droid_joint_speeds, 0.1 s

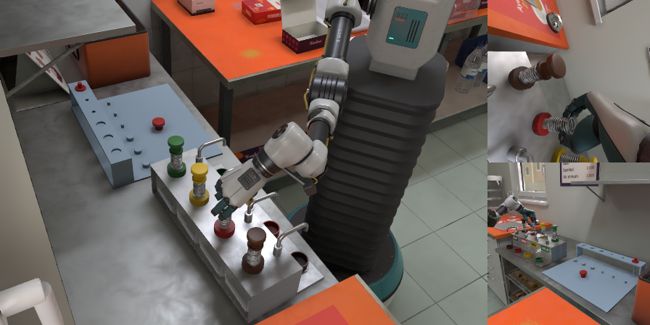R joints 55 -6 44 -42 -72 17, 677 -284 996, -14 -46 -88, 95 -33 2, 25, tips 16 27 124, 24 67 126, 6 65 125, -10 43 56, -22 42 51. Torso joints 395. Base. Camera 1414 -35 1834, -72 -21 -67, -34 94 7

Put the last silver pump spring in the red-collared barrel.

[-0.04, 0.00, -0.09, -0.03, 0.10, 0.09, 0.91, 0.000, 0.000, 0.000, 0.000, 0.000, 0.000, 0.000, 0.000, 0.000, 0.000, 0.000, 0.000, 0.000, 0.000, 0.000, 0.000, 0.000, 0.000, 0.00]
